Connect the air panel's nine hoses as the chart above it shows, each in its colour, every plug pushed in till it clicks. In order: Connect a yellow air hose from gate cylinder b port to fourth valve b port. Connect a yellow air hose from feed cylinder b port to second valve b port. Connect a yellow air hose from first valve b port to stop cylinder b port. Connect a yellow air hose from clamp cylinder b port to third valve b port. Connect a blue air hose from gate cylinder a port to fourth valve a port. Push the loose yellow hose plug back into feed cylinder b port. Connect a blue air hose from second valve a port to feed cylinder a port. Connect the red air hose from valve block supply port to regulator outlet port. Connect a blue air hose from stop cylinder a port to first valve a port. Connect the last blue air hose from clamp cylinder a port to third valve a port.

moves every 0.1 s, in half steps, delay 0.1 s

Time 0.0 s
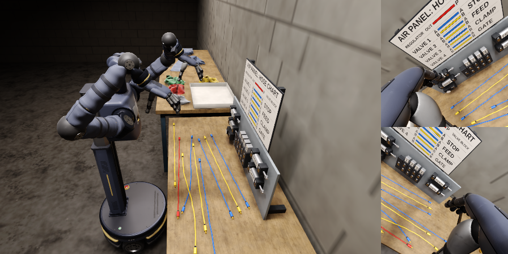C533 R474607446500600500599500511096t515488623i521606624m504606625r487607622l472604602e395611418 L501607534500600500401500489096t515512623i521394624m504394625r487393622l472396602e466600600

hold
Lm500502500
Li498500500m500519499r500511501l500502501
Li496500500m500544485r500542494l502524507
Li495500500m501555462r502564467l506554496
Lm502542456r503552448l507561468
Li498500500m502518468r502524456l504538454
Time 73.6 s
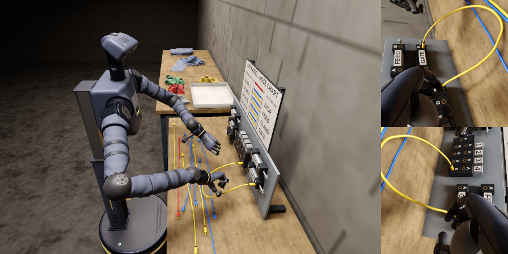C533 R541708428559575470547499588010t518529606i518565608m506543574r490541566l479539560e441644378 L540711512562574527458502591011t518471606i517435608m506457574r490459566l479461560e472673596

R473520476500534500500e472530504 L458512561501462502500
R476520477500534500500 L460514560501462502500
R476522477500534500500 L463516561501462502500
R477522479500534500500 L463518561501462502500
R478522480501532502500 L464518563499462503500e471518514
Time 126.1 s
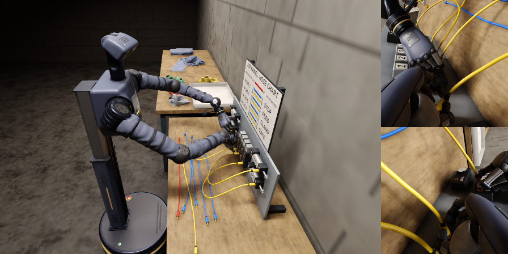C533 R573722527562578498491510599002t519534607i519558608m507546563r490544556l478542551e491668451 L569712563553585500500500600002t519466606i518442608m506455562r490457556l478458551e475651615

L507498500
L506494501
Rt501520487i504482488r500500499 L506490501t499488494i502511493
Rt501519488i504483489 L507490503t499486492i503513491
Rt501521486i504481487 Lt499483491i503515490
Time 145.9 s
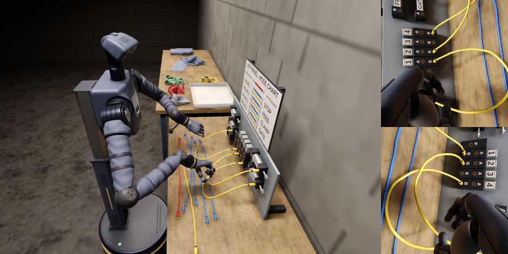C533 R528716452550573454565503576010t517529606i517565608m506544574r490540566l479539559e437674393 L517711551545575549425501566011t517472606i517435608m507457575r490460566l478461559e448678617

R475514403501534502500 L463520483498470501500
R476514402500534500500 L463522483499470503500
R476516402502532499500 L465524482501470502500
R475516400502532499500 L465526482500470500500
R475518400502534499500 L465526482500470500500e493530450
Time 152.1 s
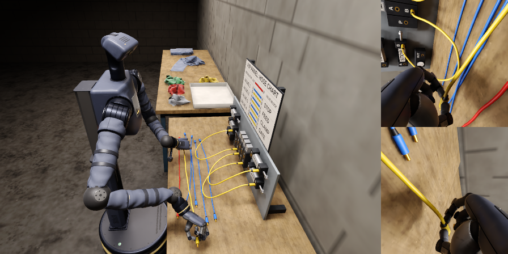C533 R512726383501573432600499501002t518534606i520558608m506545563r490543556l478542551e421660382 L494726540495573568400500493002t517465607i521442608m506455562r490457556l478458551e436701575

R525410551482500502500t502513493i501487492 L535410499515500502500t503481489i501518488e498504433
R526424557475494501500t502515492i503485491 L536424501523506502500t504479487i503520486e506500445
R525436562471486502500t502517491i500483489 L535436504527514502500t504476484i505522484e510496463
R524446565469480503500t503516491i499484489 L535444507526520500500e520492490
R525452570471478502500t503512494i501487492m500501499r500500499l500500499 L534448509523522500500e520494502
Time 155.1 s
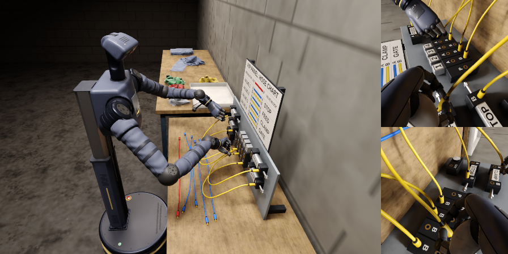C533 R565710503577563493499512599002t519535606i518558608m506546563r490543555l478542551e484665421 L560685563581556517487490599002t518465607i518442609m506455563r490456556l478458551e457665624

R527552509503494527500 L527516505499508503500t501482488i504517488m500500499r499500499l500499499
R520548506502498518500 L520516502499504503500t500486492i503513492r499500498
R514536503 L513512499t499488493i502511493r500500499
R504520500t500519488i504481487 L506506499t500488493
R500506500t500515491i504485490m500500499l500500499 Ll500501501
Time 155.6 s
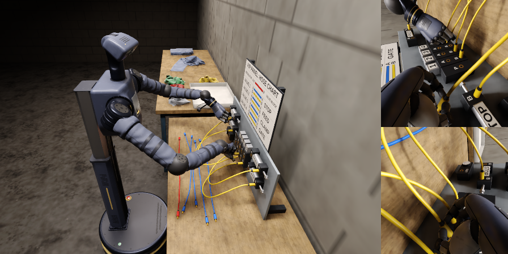C533 R570722505566575497493510599002t520535606i518558608m506546563r490543555l478542551e489663428 L566689564580558512493489599002t517465607i518442609m506455562r490456555l478457550e460664622

Rt500513493i503487493m500500498r500501499
Rt499511494i502489494m500500499 L498500501
hold
Rt500511494m500500501r500500501l500500501
hold
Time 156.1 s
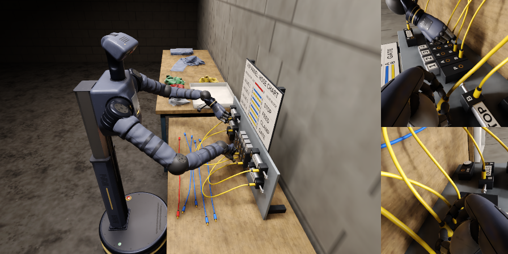C533 R570722505566575497493510599002t518535606i518558608m506546561r490544555l478542550e489663428 L566689564580558512493489599002t517465607i518442609m506455562r490456555l478458551e460664622

R502504499499498506500 L502498499500498507500
R504508500499498513500 L504498500500496514500
R507508500498498515500 L506498499498494520500
R509508499498496515500e517486523 L506498499497494521500
R510508501499498513500t501512494i503488493 L507498500498496515500
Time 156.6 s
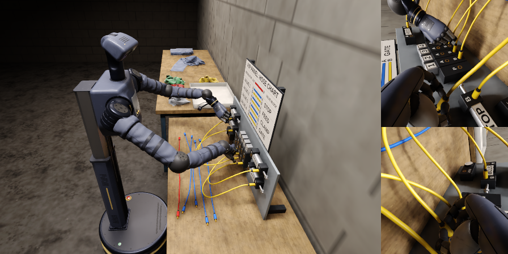C533 R571724505559580498490510599002t518535606i518558608m506546562r490544556l478542551e491661432 L566689564573567514491490599002t517465607i518442609m506455562r490456555l478458551e464662619

R512504500t501515492i503485491 L509498499500498507500
R509504499t501517491i502483490 L509502499
R507506500t503519489i499482488 L508500502
R512502500t504521487i502480485 L508500502
R513500501t505523485i504477482 L510500501
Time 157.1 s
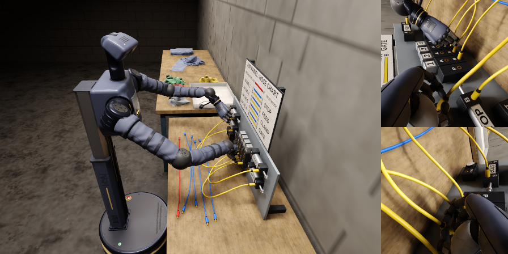C533 R572725505556583498489510599001t515535606i520558609m506546562r490544556l478542551e492660434 L568689564570570515490489599002t517465607i518442609m506455562r490456555l478458551e466661618

R513498501 L510498501498500508500
R513492501499502503500 L508492502498498520500
R512488500i505478483 L508488502498496527500
R512488500499502503500 L508488502497496530500t501487493i503514491m500500501r500500501l501500500
R512490500499502503500 L507490500498498523500t501484491i503516489
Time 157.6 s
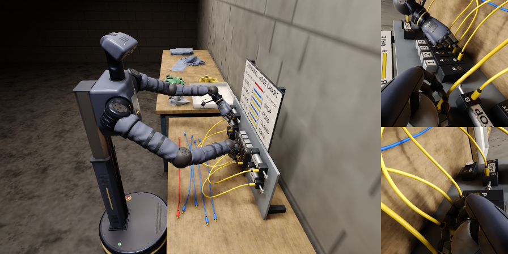C533 R573723505554584498488510599000t515536605i519558609m506546562r490544556l478542551e493660435 L569688564558580514490489599002t517465607i518441609m506455562r490456555l478458551e473657614

R510492501 Lt502482489i504518487
L503498501499500503500t502480488i503520486
Lt502478486i503521484
Lt503477485i504522483
hold
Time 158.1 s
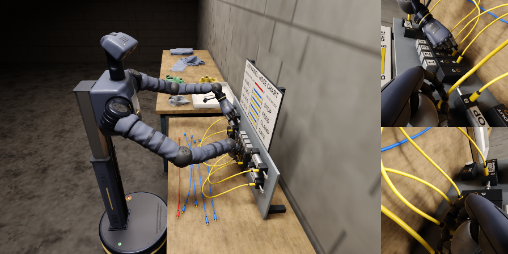C533 R573723505553585497488510599000t515536605i518558609m506546562r490544556l478542551e493659436 L569687564552584514490490599002t516465606i519442609m506455563r490456556l478458551e474656613

R507496500
R501498502
R492500503
R487502501
R486502500t505520489i505480486 L503500501
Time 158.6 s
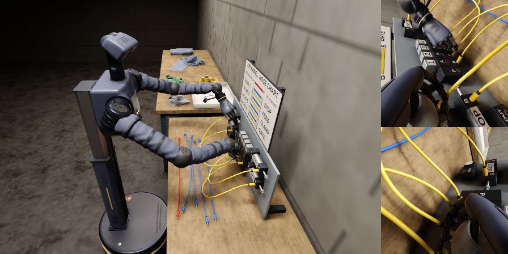C533 R572723506554584497489510599000t515536605i518558609m506546562r490544556l478542551e493659434 L569687564552584514490490599002t516465607i519442609m506455563r490456556l478458551e474656613

R492502498t504516492i503483489m500500499r499500499l500500499
Rt504511495i503487493
R500500500i502488493
Rm500500501l501500500
hold
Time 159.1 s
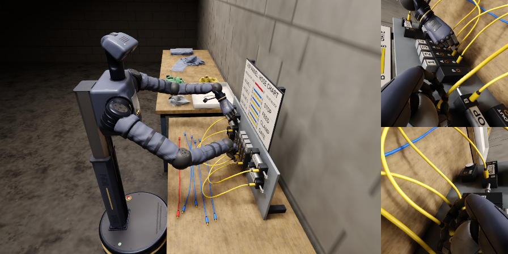C533 R570723505554584497489510599001t516535606i518558609m506546561r489544555l477542550e492659433 L569687564552584514490490599002t516465607i519442609m506455563r490456556l478458551e474656613

R501502497500504500500
R502510496501516502500
R504512495501518502500
R506508499500510500500
R509504499t502513494i503487492r500500501l500500501
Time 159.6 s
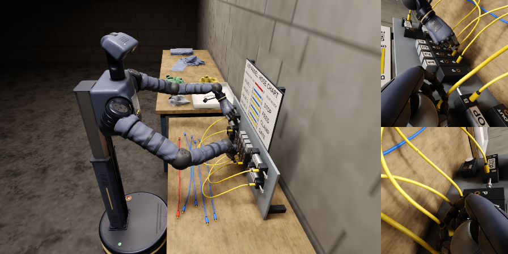C533 R571724504553585493498510600001t517535606i518558609m506546562r489544555l478542550e492660433 L569687564552584514490490599002t516465607i519442609m506455563r490456556l478458551e474656613

R510502501t502512494i503488492
R512502500t502514493i503486491
R513502499t503516491i503484489
R506504499t503518490i500482488
R509496499t505520488i503480486
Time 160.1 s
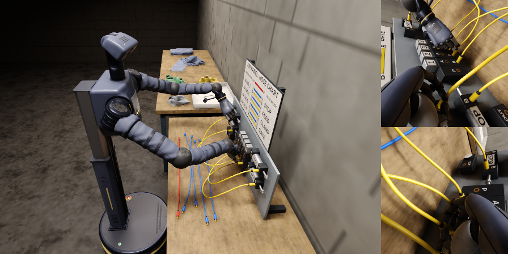C533 R572725504552585493498510600001t516535606i519557609m506546562r489544556l477542551e493660434 L569687564552584514490490599002t516465607i519442609m506455563r490456556l478458551e474656613

R511492503t505522486i505478484
R507492503t505523485i505477483
R507490503
R508486502
R508486502
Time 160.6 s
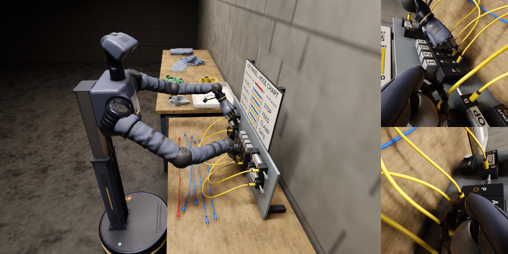C533 R573724504552585492498510599001t517535606i519557609m506546562r489544556l477542551e493659435 L569687564552584514490490599002t516465607i519442609m506455563r490456556l478458551e474656613

hold
hold
hold
R501496502
R494500501
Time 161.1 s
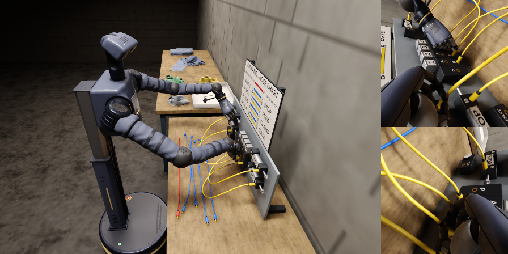C533 R573723505552585492498510599001t518535606i519557609m506546562r489544556l477542551e493659434 L569687564552584514490490599002t516465607i519442609m506455563r490456556l478458551e474656613

R487502501
R485504498t503520488i504480486r500500499e498496485
R489500497t503516491i504484489m500500499r500500498l500500499
Rt502512494i502488493
Rl501500500
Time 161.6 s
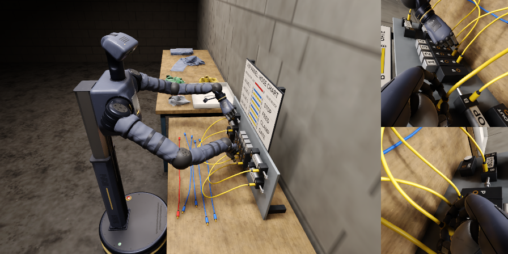C533 R570723505553584492499510599001t517535606i518557609m506546562r490544555l477542550e493659432 L569687564552584514490490599002t516465607i519442609m506455563r490456556l478458551e474656613

Rr500500501
hold
Lt505477485
hold
R502502499
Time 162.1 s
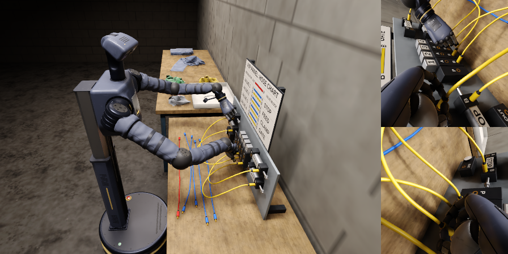C533 R570723505553585492499510599001t517535606i518557609m506546561r490543556l478542550e493659432 L569687564552584514490490599002t516465607i519442609m506455563r490456556l478458551e474656613

Rm500500501
hold
hold
R503508501500502500500
R506516501
R507512500
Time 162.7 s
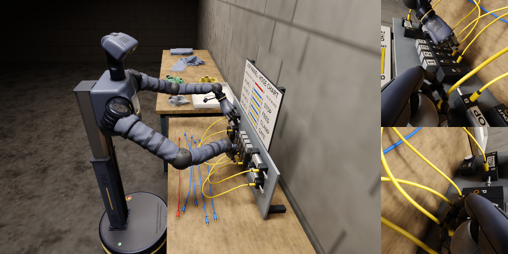C533 R571725505553585492499510600001t517535606i518557609m506546562r490543556l478542550e492659433 L569687564552584514490490599002t516465607i519442609m506455563r490456556l478458551e475656613

R510506501i503487492
R512504500t503516491i503485490 Lt504481488i504519486r499500499
R513502499t503518489i504483488 Lt504481489
R515502498t503520488i504481487 Lt504479487i504521484
R516502499t504522486i505479484 Lt504477485i505522483
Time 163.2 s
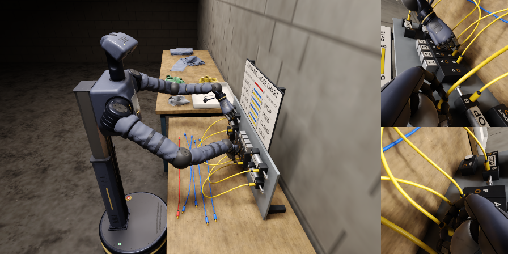C533 R572725505553585493498509600001t517535606i519557609m506546562r490543556l478542550e493660434 L569687564552584514490490599002t516465607i518442609m506455563r489457555l478458551e475656613

R516498499t504524484i505477482
R514494500
R514492500
R509494504 Lt504478486i504521484
R509490504498502497500 Lt504481488i504519486
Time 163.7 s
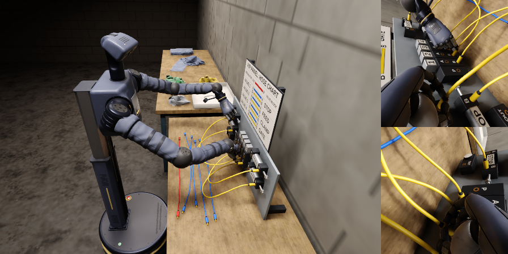C533 R573724505552585493499510600001t517535606i519557609m506546562r490543556l478542550e493659435 L569687564552584514490490599002t516465607i519442609m506455563r489457555l478458551e475656613

R509488504 Lt503485491i503516489m500500499l500499499
Lt503489494i502512492
hold
Ll500500501
hold
R508492502
R503496501
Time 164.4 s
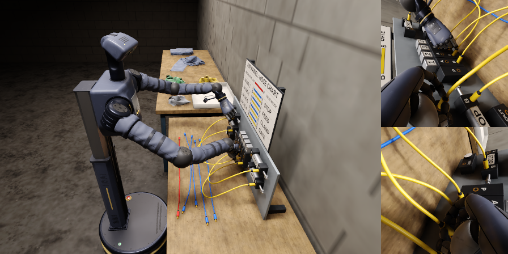C533 R573724505553584492499510599001t517535606i519557609m506546562r490543556l478542550e493659435 L569687564552584514490490599002t517465607i519442609m506455562r489457555l477458550e475656613

R496502500
R488502500
R484502501t504522486i505479484 Lt502488494i502513492m500500501r500500501l501501500
R488500500i505478484 Lt502485492i502515490
Rt504524485i505478483 Lt503483490i503517488
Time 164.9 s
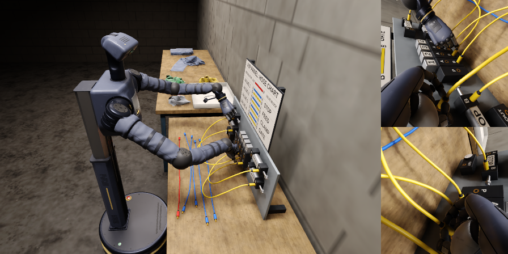C533 R571724505554584492499510599001t517535606i518557609m506546562r490543556l478542550e492659432 L569687564552584514491490599002t517466607i519442608m506455562r489457556l477458551e475656613

Rt503520488i504481486 Lt503484491i503516489
Rt503516491i504484489m500500499r500501499l500500499 Lt502488494i501512492m500500499r500500499l500499500
Rt503514493i503486491r500500499 Lt503487493i503514491
R500502500t503515492i503485490 Lt503485492i503515490
R503508501500502500500t502512494i503488493 Lt502489495i502512493l501500500
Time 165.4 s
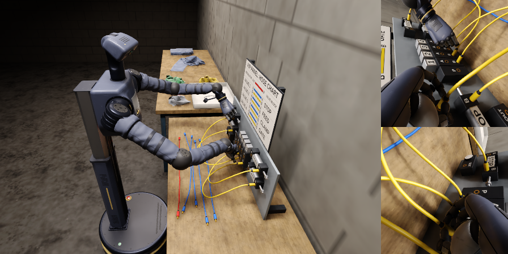C533 R571724505554584492499510599001t517535606i518557609m506546562r490544555l478542550e492659432 L570687564552584514491490599003t517466607i518442608m506455562r490457555l477458551e475656613

R506514501500504500500m500500501l501500501 Lt502486493i503514491m500500501
R506512501t502513493i501487491r500500501 Lt502484491i503516489
R504508500t503515492i496487491 Lt502485492i503515490
R509502499t504517490i497485489 Lt502489494i502512492
R518496498t505519488i503481486 Lt502488494i502513492
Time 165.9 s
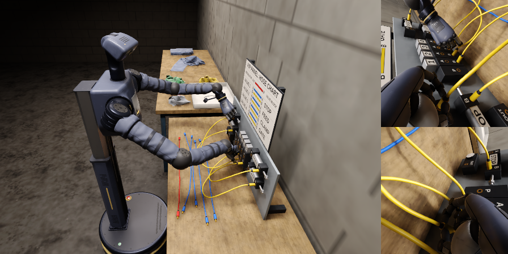C533 R571726505553584491500510599001t515536606i519557609m506546562r490543556l478542550e492661434 L569687564552584514490490599002t516465607i518442608m506455563r490457555l478458550e475656613

R522496498t505521486i504479484 Lt503485492i502515490
R522494498t505523485i504477482 Lt503483491i499516489
R522490498 Lt504481489i500517487
R521486496 Lt504483490i501516488
R521484496 Lt505480488i503518486
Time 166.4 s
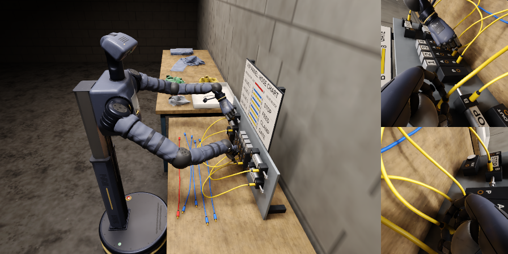C533 R571726505554584492498511599000t515536606i520557609m506546562r490543556l478542551e493660435 L569687564552584514490490599002t516466607i519442609m506455563r490457555l478458550e474656613

R520482497 Lt505478486i504520485
R520482497 Lt504479487i503519486
R516488499 Lt505478486i504520485
Lt505476484i505521483
R508494502500504500500
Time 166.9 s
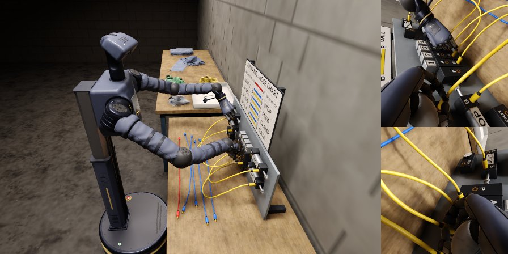C533 R573723505554584491500510599000t515536606i519557609m506546562r490543556l478542551e493659434 L569687563552584514491490599002t517466607i519442609m506455563r490457555l478458550e475656613

hold
hold
L505500504
L510500505501500490500
L517500508502502477500
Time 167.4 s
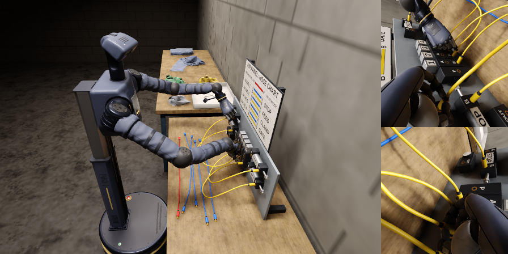C533 R573723505553584491501510599000t515536606i519557609m506546562r490543556l478542551e493659434 L569687563553584514491490599002t518466607i518442608m506455563r490457555l478458550e474656613

L521500511504502472500
L522498512502500473500
L519498512502500480500
hold
Lt499477484i505521485
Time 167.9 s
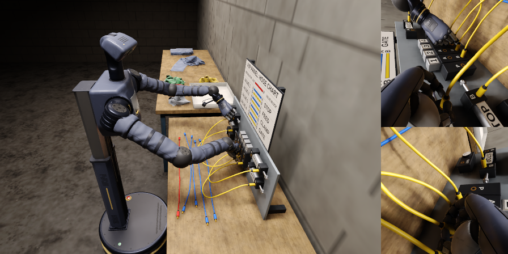C533 R573722505554584491501510599000t515536606i519557609m506546562r490543556l478542551e493659435 L572686563568572514491489599002t522465607i518442607m506455563r490457555l478458550e470660615

hold
L515500512t499482489i504517490
L506502510t499493497i501506497
L495506508t500501500i500499500
L483506506t501502500
